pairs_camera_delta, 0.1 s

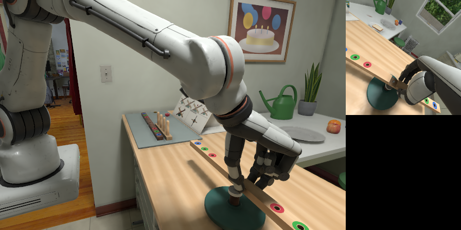R 171 154 410, 0 95 30, 94 -10 33, 23, tips 20 45 176, 33 89 178, 8 90 177, -15 61 79, -31 59 72. Base. Camera 367, 1 -96 -28

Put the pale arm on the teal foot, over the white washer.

position x=-2 y=+0 z=+0 rotation rx=+0.1 ry=+0.0 rz=+0.0 grip=-15 thumb thumb_x=+4 thumb_y=+36 thumb_z=-14 index index_x=-2 index_y=-19 index_z=-7 middle middle_x=-1 middle_y=-18 middle_z=-8 ring ring_x=+0 ring_y=+1 ring_z=+0 little little_x=+1 little_y=+0 little_z=+1 | base forward=+0 left=+0 turn_left=+0.0
